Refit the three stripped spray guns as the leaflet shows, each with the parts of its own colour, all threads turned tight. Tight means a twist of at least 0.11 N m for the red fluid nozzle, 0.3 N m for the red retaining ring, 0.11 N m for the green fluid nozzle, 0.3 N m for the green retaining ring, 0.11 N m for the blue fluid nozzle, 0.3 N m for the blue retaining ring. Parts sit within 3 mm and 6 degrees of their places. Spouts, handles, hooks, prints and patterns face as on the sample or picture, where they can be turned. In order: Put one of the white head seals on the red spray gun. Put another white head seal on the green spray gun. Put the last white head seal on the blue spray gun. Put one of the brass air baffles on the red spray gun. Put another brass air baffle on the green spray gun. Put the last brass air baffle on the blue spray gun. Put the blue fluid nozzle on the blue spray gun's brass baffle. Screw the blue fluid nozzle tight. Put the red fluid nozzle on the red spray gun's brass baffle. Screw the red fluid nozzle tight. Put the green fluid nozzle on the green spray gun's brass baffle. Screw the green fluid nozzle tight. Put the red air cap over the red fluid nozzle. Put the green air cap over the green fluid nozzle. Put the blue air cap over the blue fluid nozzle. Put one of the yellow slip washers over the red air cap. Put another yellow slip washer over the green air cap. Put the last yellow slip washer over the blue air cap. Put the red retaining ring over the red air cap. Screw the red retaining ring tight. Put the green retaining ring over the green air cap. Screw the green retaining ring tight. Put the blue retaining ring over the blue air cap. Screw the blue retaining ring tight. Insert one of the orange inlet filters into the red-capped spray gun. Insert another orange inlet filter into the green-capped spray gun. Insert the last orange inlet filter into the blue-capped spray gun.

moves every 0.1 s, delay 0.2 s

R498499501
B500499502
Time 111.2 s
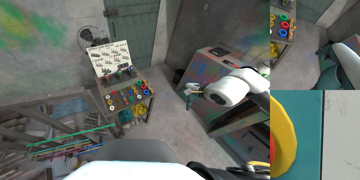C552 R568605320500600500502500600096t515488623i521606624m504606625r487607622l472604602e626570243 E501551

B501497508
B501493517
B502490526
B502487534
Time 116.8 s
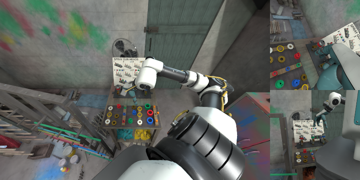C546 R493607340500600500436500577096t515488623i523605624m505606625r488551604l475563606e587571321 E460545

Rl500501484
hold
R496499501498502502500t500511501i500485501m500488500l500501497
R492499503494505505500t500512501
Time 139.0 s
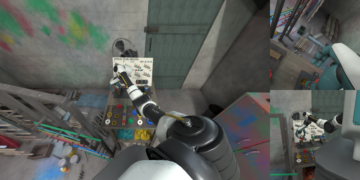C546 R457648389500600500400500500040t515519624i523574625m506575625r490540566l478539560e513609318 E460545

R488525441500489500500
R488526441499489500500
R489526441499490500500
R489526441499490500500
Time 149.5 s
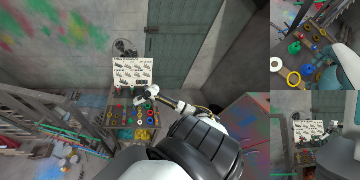C546 R508665349500600500401500489042t515518624i523575625m506576625r490540566l478539560e586603299 E460545

R506519464500496500500
R503512478
hold
R499501497
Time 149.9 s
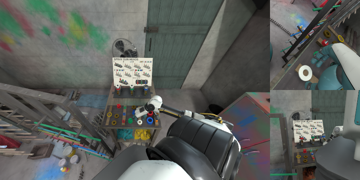C546 R511673335500600501401500484042t515518624i523575625m506576625r490540566l478539560e591603290 E460545

hold
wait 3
R498499501
R498500502
R498500501
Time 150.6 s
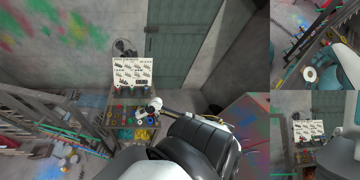C546 R511673334500600500401500484042t515518624i523575625m506576625r490540566l478539560e591604289 E460545

hold
hold
R499503500
R499508500
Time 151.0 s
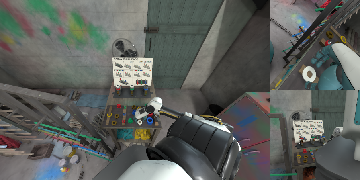C546 R511673334500600500401500484042t515518624i523575625m506576625r490540566l478539560e591604289 E460545

R499510501
R499508500
R499504500
hold
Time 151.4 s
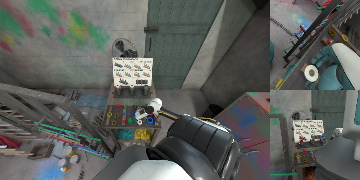C546 R511677335500600500401500484042t515518624i523575625m506576625r490540566l478539560e588608287 E460545

hold
Rt501507500i498497500m498496500
hold
Rm499496500
Ri499497500m500496500
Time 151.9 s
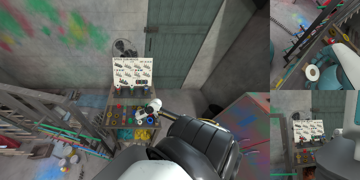C546 R511677335500600500401500484035t516523624i522573625m504573625r490540566l478539560e588608286 E460545

Ri500497500
Ri500497500
Ri500498500
hold
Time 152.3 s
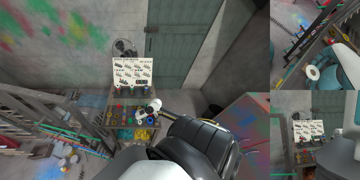C546 R511677335500600500401500484030t516524625i521569625m504569625r490540566l478539560e588608286 E460545

hold
R500496505
R501492511500501500500
R503487519
R504484525500502500500
R506480533500502500500
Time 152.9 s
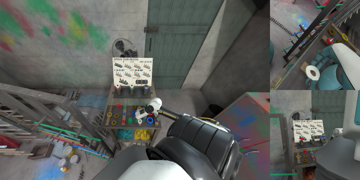C546 R511676337500600500401500484030t516524625i521569625m504569625r490540566l478539560e589605290 E460545

R507477540500502500500
R510473548500503500500
R511470553500503500500
R512467556500503500500
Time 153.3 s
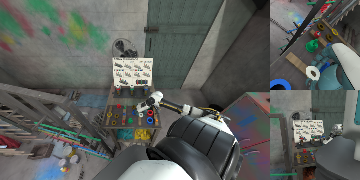C546 R514668351500600500401500487030t516524625i521569625m504569625r490540566l478539560e589597301 E460545

R511467555500503500500
R511466556500504500500
R511466556500504500500
R512466556500504499500
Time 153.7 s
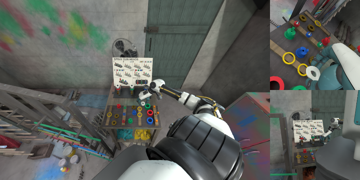C546 R519656372500600500400500491030t516524625i521569625m504569625r490540566l478539560e583594312 E460545

R512467556500504499500
R511471552501504499500
R510475547501504500500
R507487534
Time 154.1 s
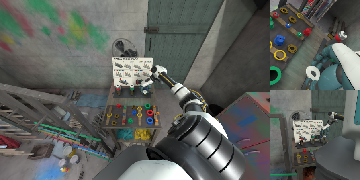C546 R524644395500600499400500497030t516524625i521569625m504569625r490540566l478539560e566595323 E460545

R504499521500502499500
R502505509
R501502502
hold
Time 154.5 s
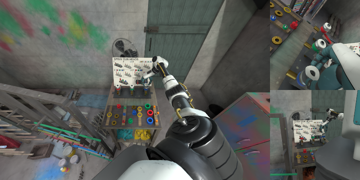C546 R527641407499600499400499500030t516524625i521569625m504569625r490540566l478539560e553590331 E460545

R500498497501500500500
hold
R500498498
hold
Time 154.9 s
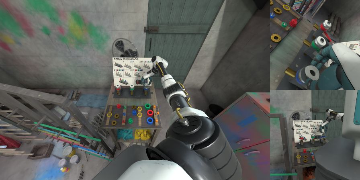C546 R527641408500600499400500500030t516524625i521569625m504569625r490540566l478539560e553591331 E460545

hold
R500500497
R500503497
R501505497
R500504497
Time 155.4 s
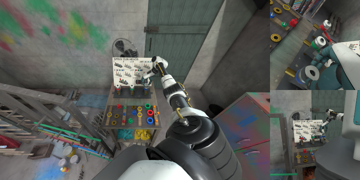C546 R527642407500600500400500500030t516524625i521569625m504569625r490540566l478539560e553591331 E460545

R500502497
hold
hold
hold
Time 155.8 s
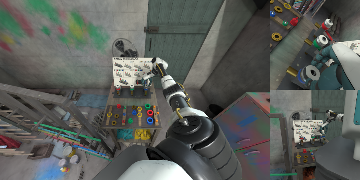C546 R527644407500600500400500500030t516524625i521569625m504569625r490540566l478539560e553591331 E460545

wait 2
R500497496
R501497495
R501497496
hold
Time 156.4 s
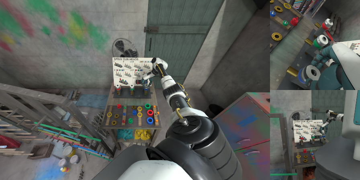C546 R527644407500600500400500500030t516525625i521569625m504569625r490540566l478539560e554592330 E460545

hold
hold
R499498498
R499498499
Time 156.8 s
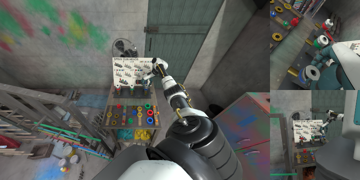C546 R527644407500600500400500500030t516525625i521569625m504569625r490540566l478539560e554592331 E460545

hold
hold
hold
Rt499495500i500504500m500504500
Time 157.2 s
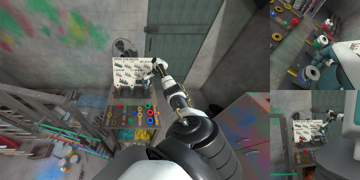C546 R527644407500600500400500500030t516524625i521569625m504569625r490540566l478539560e553591331 E460545

hold
Rm500504500
Rt500499500
Ri500501500
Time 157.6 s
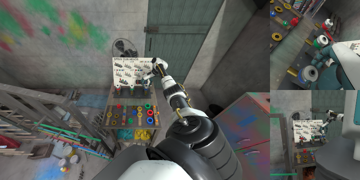C546 R527644407500600500400500500038t515520625i521573625m504573625r490540566l478539560e553591331 E460545

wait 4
R496490495500501500500t500498500i502502500m502502500
R490483491500502500500
R477486480501502500500i502501500
R464495469500502500500
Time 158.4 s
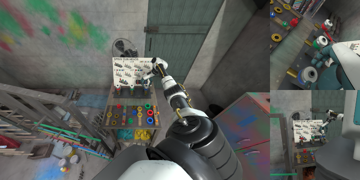C546 R525641406500600500400500501042t515519625i523575625m506575625r490540566l478539560e556592329 E460545

R454503460500502500500
R449506457500503500500
R447510456500503500500
R447513456500503501500
